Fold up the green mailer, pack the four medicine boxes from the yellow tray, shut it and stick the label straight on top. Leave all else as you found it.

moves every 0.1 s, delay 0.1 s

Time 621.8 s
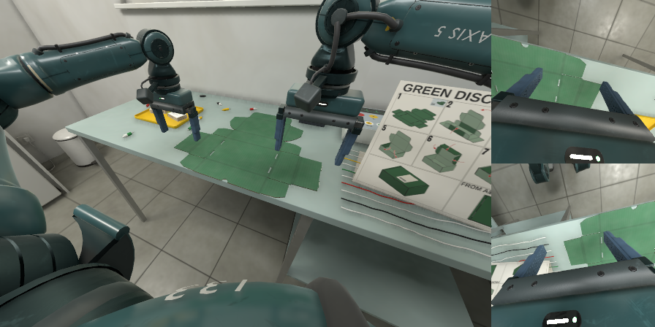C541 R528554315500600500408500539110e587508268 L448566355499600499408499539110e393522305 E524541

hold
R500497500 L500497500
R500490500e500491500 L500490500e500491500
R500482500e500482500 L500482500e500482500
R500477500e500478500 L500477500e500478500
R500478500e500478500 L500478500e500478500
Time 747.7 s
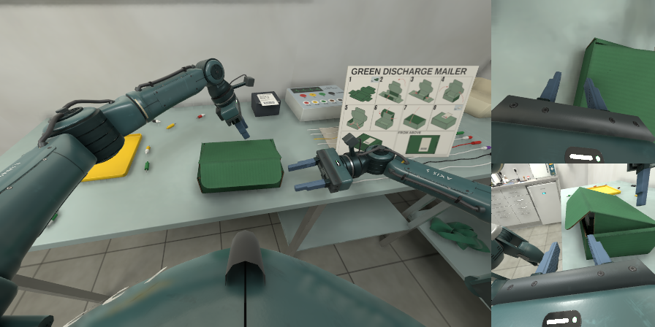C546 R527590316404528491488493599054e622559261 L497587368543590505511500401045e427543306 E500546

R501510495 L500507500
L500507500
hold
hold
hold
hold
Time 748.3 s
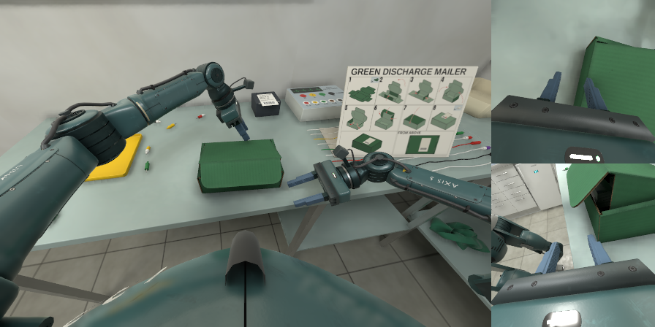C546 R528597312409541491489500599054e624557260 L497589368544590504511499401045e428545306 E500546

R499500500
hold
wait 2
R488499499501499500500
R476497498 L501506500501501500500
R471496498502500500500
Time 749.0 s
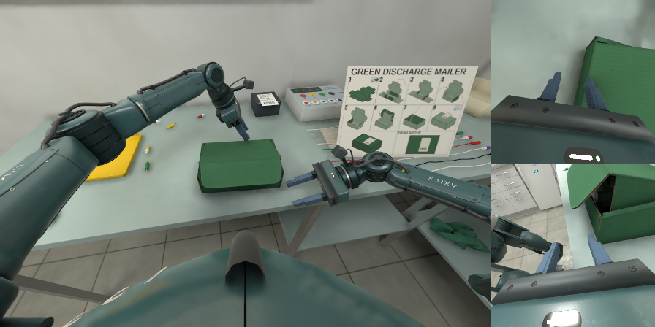C546 R526597312409541490489499599054e623557261 L497589368544590504511499401045e427545306 E500546

R474494499503499500500
R485485501504498501500
R496475503507497501500e501489505
R500471505509496501500
R500469508510496501500
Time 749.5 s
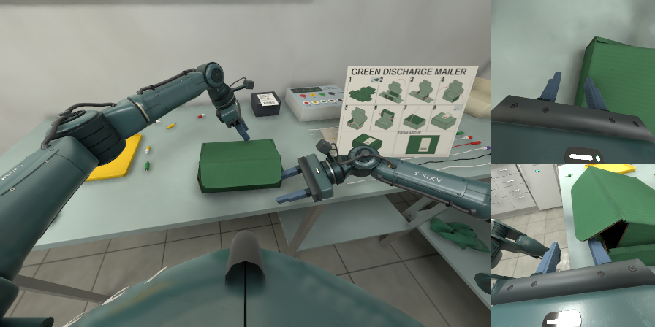C546 R515590311409541491486491599054e621557266 L498589368544590504510500400045e428545306 E500546

R500468512510495501500
R500469516510495501500 L500505500
R499473518509496501500 L500505500
R499478516508497501500 L500504499
R499488509505498501500 L501503499
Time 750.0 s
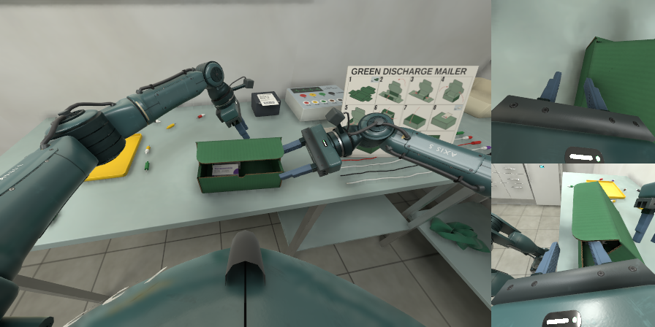C546 R515573318409541490478473594054e619553271 L497588368545589504510500401045e427544306 E500546

R502497503 L501502500
R513496502 L500497501
R526492503 L500492502
R531489502 L500491508
R528489502498500501540 L501495513
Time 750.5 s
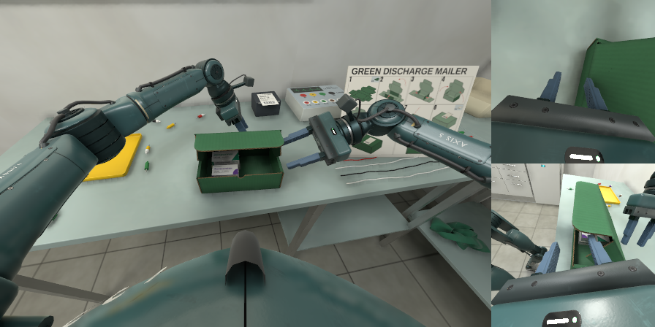C546 R521568321409541491477468592054e620551269 L497586368544590504510500400045e428543306 E500546

R515490506490502504540 L510505514
R501489508482503507540 L519514510
R495489509479504509540 L515521504
R495488510479505510538 L506522500
R495488510479504509500e495501508 L500515498
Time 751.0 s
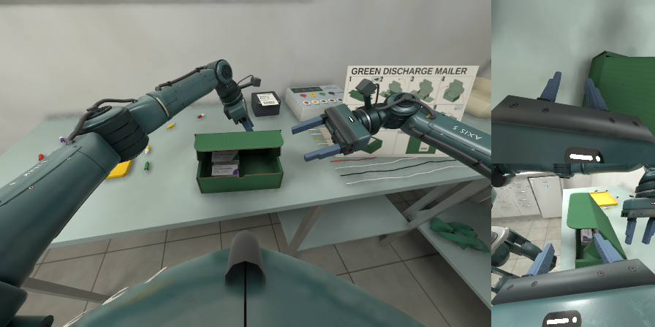C546 R527562324405529487483488598081e620551269 L503590373544590504510500400045e439544307 E500546

R495488510479504509500e495502507 L500505499
R495488510479505509500e495505506
R492490510479505509500
R484494508482504508500
R475499505487503506500
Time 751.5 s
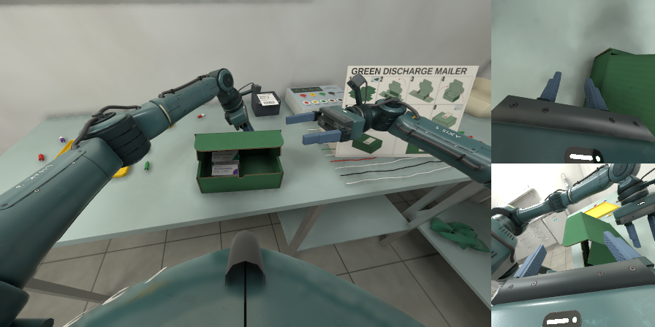C546 R524555330401507487490527596110e618554272 L503594373544590505510500400045e439546307 E500546

R469504501493502503500
R467507498
R466508497500500501500
R469509498
R481506498
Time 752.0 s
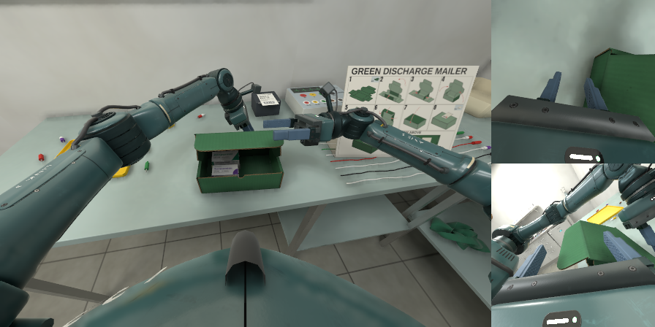C546 R507557331401500490490538592110e611559279 L503594373544590505510500400045e439546307 E500546

hold
hold
hold
hold
hold
hold
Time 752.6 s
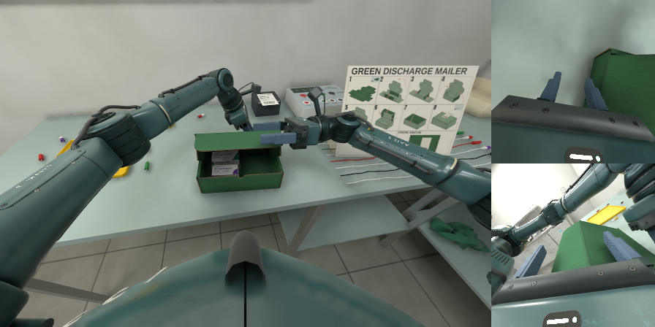C546 R503558330401500490490538592110e609560280 L503594373544590505510500400045e439546307 E500546

hold
R500499500
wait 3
R501507497498501499500 L500500497
R501514494 L501500494500501501500
R501516493503501500500e503504494 L501501493
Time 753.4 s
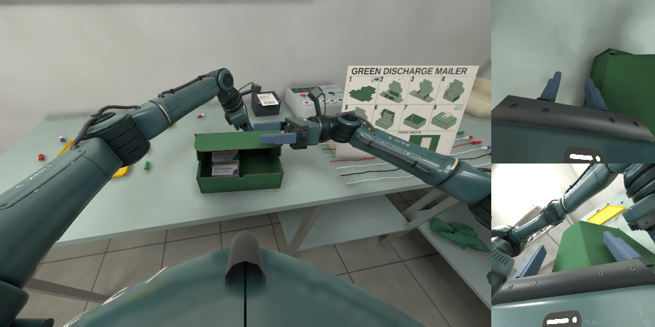C546 R503559329400500490491539592110e610561280 L503594372544590505510500400045e438546307 E500546

R501515494507500501490 L501501494
R500513500507500500500 L500500495
R499511506505500500492 L500500496
R499509506508500501500 L500500498
R501508503513500501495 L500500499
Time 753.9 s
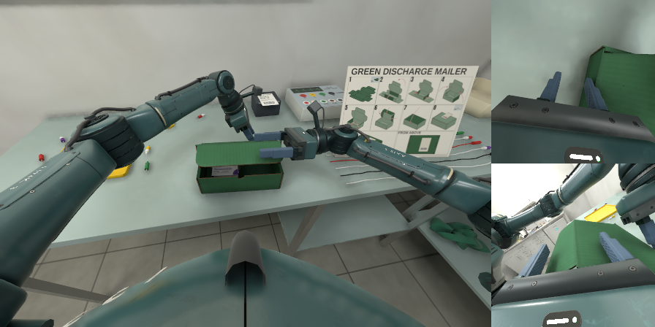C546 R503567328400500491492530595097e609564278 L503594369543590504509500400045e435547306 E500546

R501508502517500501500
R501509502518500501491
R500509504518500501500
R499509506518500501486
R499507508515500501500
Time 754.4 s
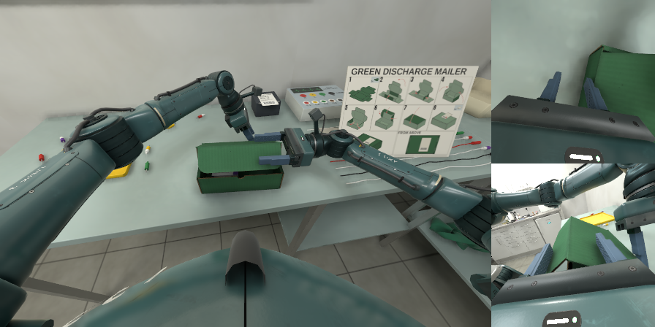C546 R503571330400500491491500600083e607569278 L503594369543590504509500400045e435547306 E500546

R499505509512500501479
R499502510507500500500
R500500509502500500500
R500500506
R500500504500501500500
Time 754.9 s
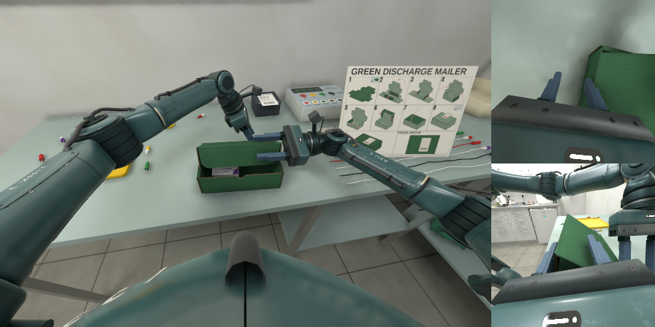C546 R503573334400500490490481598054e603571279 L503594369543590504509500400044e435547306 E500546

R500500502
hold
R500501501501500500500
R501508496505500500500
R501515491508501500503
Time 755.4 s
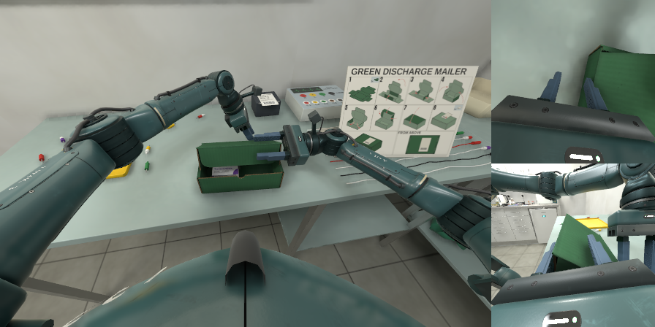C546 R503574334400500490490479597054e603572280 L503594369543590504509500400044e435547306 E500546

R501517490
R501516491499500500515e504503494
R501514492491500499500
R501511492484500498516
R501511490483500498500
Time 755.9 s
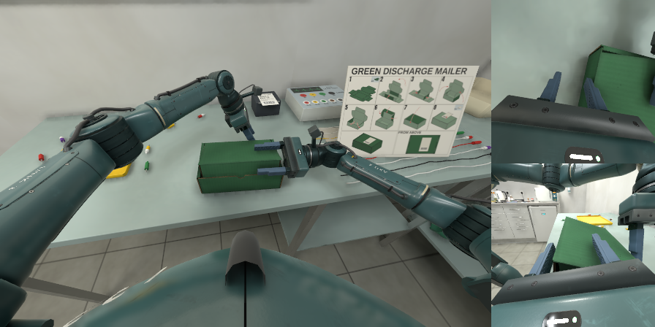C546 R503581329400500491491481598074e605574276 L503594369543590504509500400045e435547306 E500546

R501510491485500499500
R501510494487500499500
R500509498489500499500
R500508500493500499500
R500510500
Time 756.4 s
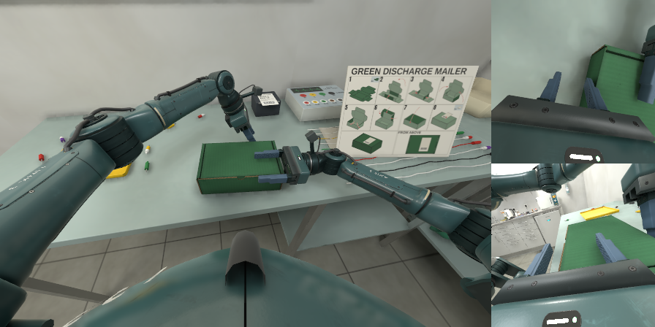C546 R504585327400500491491503600083e606574274 L504594369543590504509500400045e435547307 E500546

hold
hold
hold
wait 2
L500501502
hold
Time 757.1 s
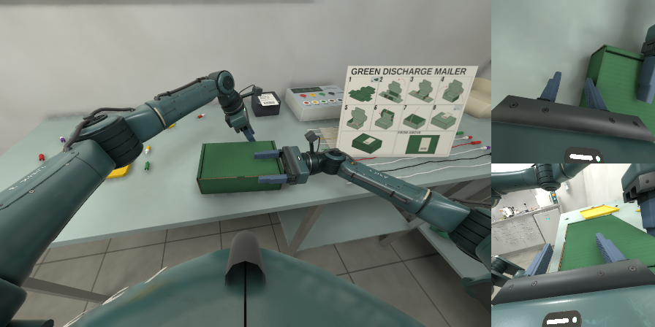C546 R504585327400501491491501600083e606574275 L503594369543590504509500400045e435547307 E500546

hold
hold
R507486500 L500479505e503484502
R515465500496499500460 L498458506500501500460
R523458496503495497460 L490452498502506502460
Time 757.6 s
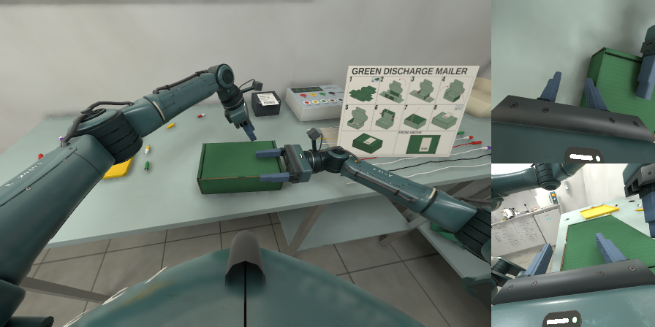C546 R507578326400501490491504599082e609570274 L503585370543590504508500400041e436541307 E500546

R527471490509491491460 L481460487503512504460
R527486487514487486460 L472475476504518505500
R525497484518484484467 L467490466505523506500
R524502483520482483500 L464499462506524507500
R524503483520482482500 L463501460506524507500e455498487
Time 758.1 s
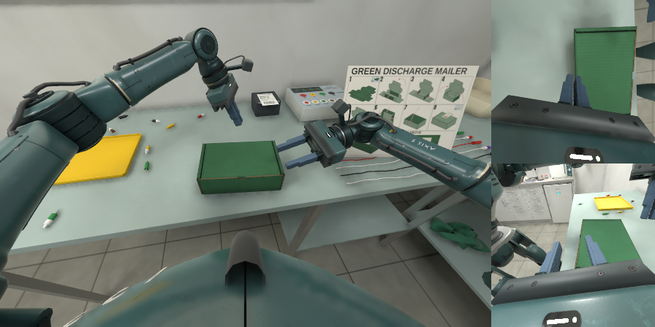C546 R520571320408528473468484593041e615559274 L490573359536593499478508403000e423536305 E500546

R525504484520483482500 L463502460506525507500
R525504485520483482500e505480500 L464502461505525507500
R525503486520482482500e505481499 L464502462505525507500
R526502486520482482500e505482498 L463502462506525507500
R526503486519483482500 L463502461506524507500
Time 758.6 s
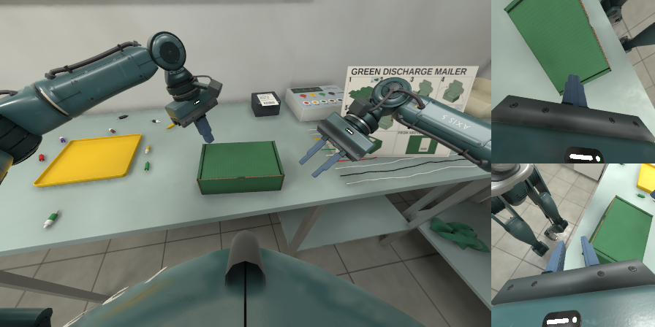C546 R535573311439571466428468562030e618546274 L468573335521598497432513428000e397536294 E500546

R526502487520483482500 L463501461505524508500
R526501488520483482500 L464501462505525508500
R527500489520483482500 L464501463506525507500
R526500490520483482500 L464501463506525507500
R526499490519483481500 L464501463505524507500
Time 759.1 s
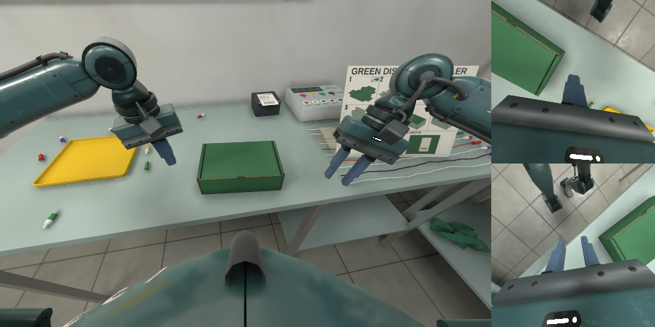C546 R549574305473595483406478528030e621541270 L450573316508600502407509464000e383536282 E500546

R526499490519483481500 L464501463505524507500
R524498491518484483500 L467501465505523507500
R515498494511490490500 L480501478503514505500
L493501493
L499501501499501500500
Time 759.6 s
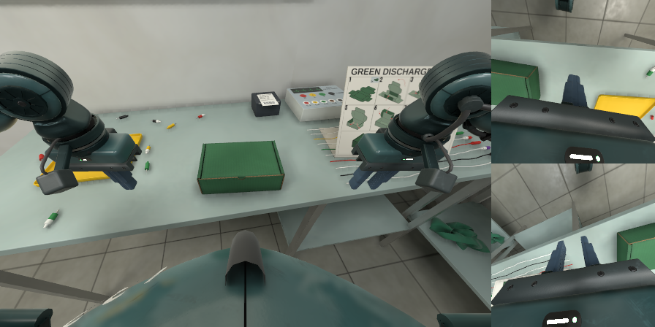C546 R560573301500600509400500499030e625537264 L435573300500600509400500499000e370535263 E500546

hold
R500500499500500500500 L500500500500500500500
L501500500
B500500501
B501495511
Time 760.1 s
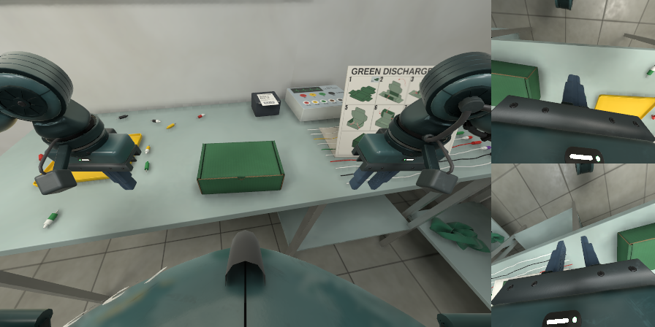C546 R560573301500600509400500499030e625537263 L435573300500600509400500499000e370535262 E500546

B502487527
R500501501 B503480542
B504476548
R500500500 B504477546
B503483535
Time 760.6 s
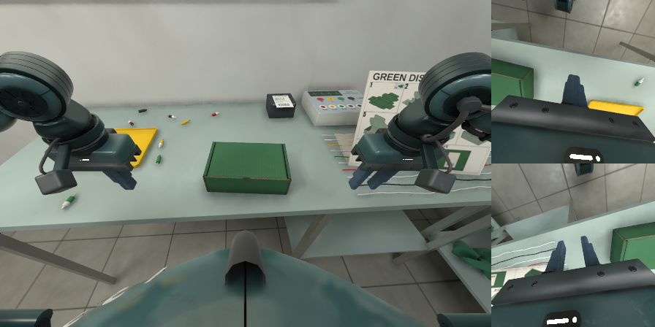C546 R560573301500600509400500499030e625537261 L435573300500600509400500499000e369535264 E500546

B501492517
hold
hold
hold
hold
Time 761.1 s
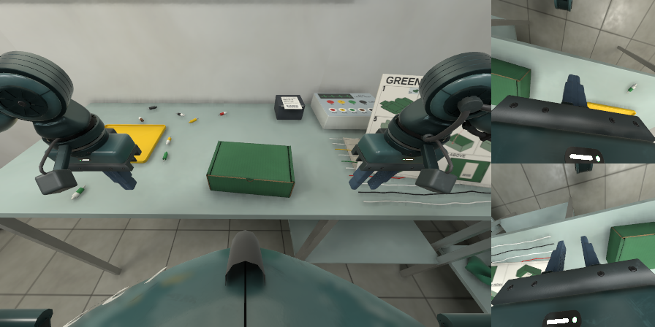C546 R560573301500600509400500499030e625537263 L435573300500600509400500499000e370535262 E500546

hold
R496501524504507508500
R492502549509515517500
R491503558511517520500
R491502558511517520500
R491501558511518520500
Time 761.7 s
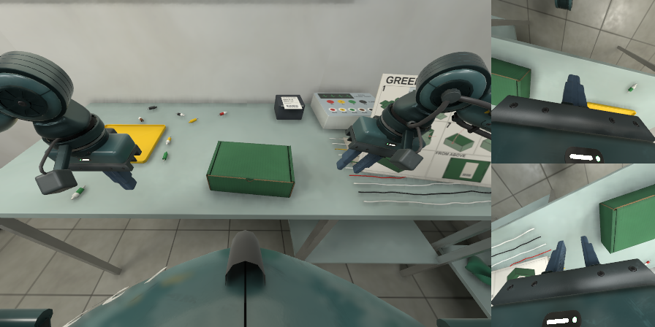C546 R557574318483596520403480516030e625540263 L435573300500600509400500499000e370535262 E500546

R491500559512518519500
R492500559512517519500
R492500558512517520500e494511509
R493500558512518520500e492512511
R493499559511518520500e489514515
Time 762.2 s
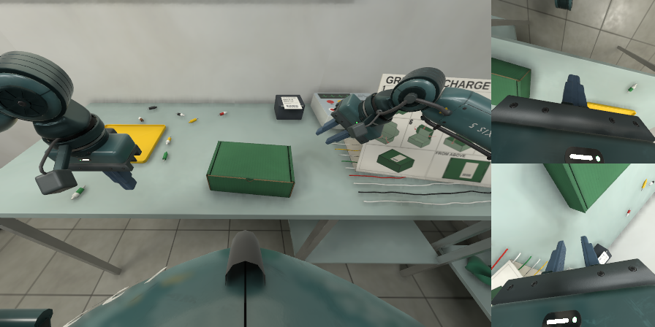C546 R552574350461579547427442536030e622545268 L435573300500600509400500499000e370535262 E500546

R493499559511518520500e486517517
R494499558512518520500e483520518
R495498558512518520500e479521520
R495498558512518520500
R495498558512517520500
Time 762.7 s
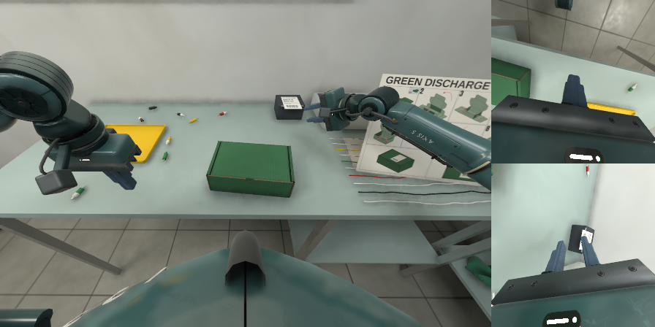C546 R548574382457551575468414540030e613555278 L435573300500600509400500499000e370535262 E500546

R496499553511516519500
R498500531506511512500
R499501510502504504500
hold
hold
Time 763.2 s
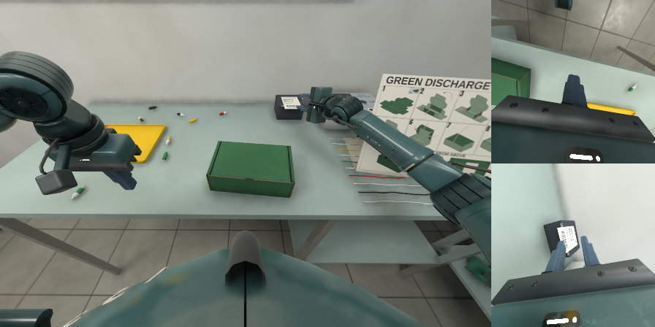C546 R547573403465529589500405531030e600565287 L435573300500600509400500499000e370535262 E500546

R500512508502500500500
R500523516504501500500
R500528519504501500500
R500525519504500500486
R500518519503500500500
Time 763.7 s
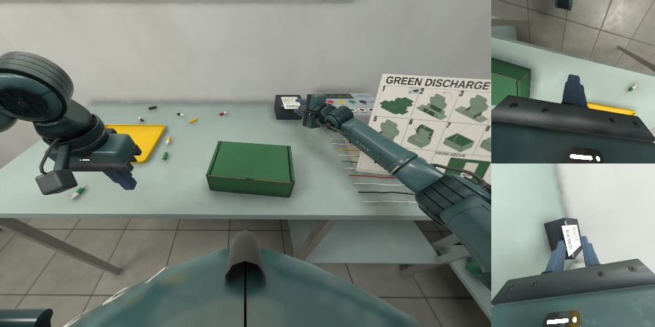C546 R546582408466525590500404527030e595568289 L435573300500600509400500499000e370535262 E500546

R500511519
R499505517
R500503515
R502501510
R503498505
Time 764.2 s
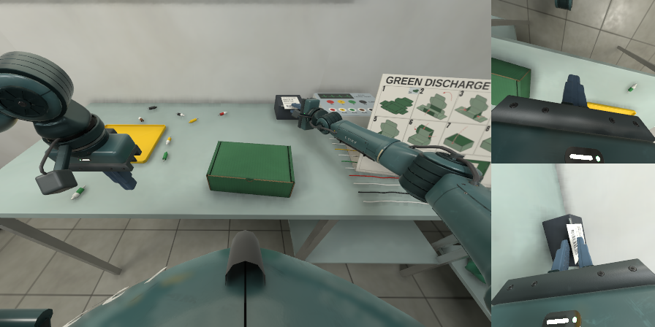C546 R546588418466523591500403524016e587558298 L435573300500600509400500499000e370535262 E500546

R501501501500500500500
R500501500500500500484
hold
hold
hold
